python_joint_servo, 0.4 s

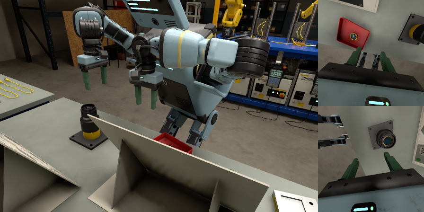R joints 157 15 -111 90 -53 82 142, 489 -42 216, 0 1 -100, 97 23 0, 75. L joints 152 45 -103 118 115 -89 85, 415 184 189, -1 0 -100, 25 -97 -1, 55. Torso joints 376. Base. Camera 861 711 526, -62 -64 -45, -73 69 3
right.servo_j([2.737, 0.263, -1.941, 1.564, -0.933, 1.429, 2.476])
right.gripper.move(0.075)
left.servo_j([2.650, 0.778, -1.790, 2.064, 2.015, -1.558, 1.488])
left.gripper.move(0.055)
torso.move(0.376)
base.move(0.000, 0.000, 0.000)

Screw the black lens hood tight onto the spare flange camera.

finish()
